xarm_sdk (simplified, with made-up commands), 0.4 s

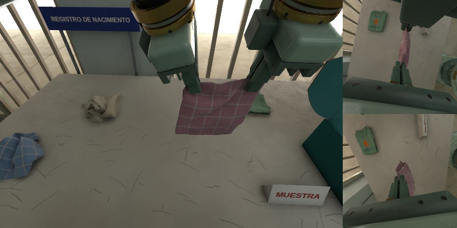R 473 -126 278, 30 2 -95, -95 -1 -30, 3. L 469 -23 274, 28 -34 -90, -95 1 -30, 3. Base. Head 3 42. Camera 220 4 426, 74 4 -67, 5 -100 0
right.set_servo_cartesian([472.5, -125.8, 278.3, -162.5, 1.2, -89.1])
right.set_gripper_position(22)
left.set_servo_cartesian([468.9, -23.1, 274.1, -161.5, -18.5, -96.5])
left.set_gripper_position(23)
base.move(0.0, 0.0, 0.0)
head.move(3.0, 42.0)

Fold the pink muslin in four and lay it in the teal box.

right.set_servo_cartesian([472.5, -125.8, 278.2, -162.5, 1.2, -89.1])
right.set_gripper_position(0)
left.set_servo_cartesian([469.0, -23.0, 274.1, -161.5, -18.5, -96.5])
left.set_gripper_position(0)
base.move(0.0, -20.4, 0.0)
